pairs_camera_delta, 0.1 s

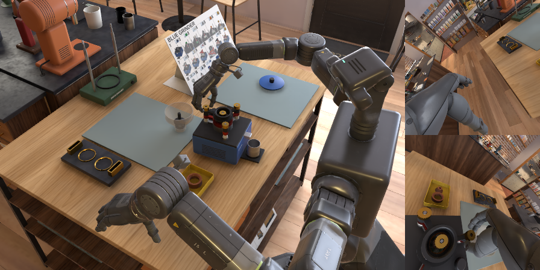R 14 -110 1524, 3 73 68, -87 35 -34, 29, tips 15 25 124, 24 69 125, 6 69 125, -10 40 66, -22 39 60. L -152 204 865, 2 73 68, 90 29 -34, 96, tips 15 12 123, 21 -106 124, 4 -106 125, -13 -107 122, -28 -104 102. Base. Camera 1142, -2 -73 -68

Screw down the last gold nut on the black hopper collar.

R: position x=+0 y=+0 z=+1 rotation rx=-0.8 ry=-18.6 rz=-17.4 grip=-1 thumb thumb_x=+0 thumb_y=+0 thumb_z=+0 middle middle_x=+0 middle_y=+0 middle_z=+0 ring ring_x=+0 ring_y=+0 ring_z=+0 little little_x=+0 little_y=+0 little_z=+0 | L: position x=+0 y=+0 z=+0 rotation rx=+0.0 ry=+0.1 rz=-0.1 | base forward=+0 left=+0 turn_left=+0.0
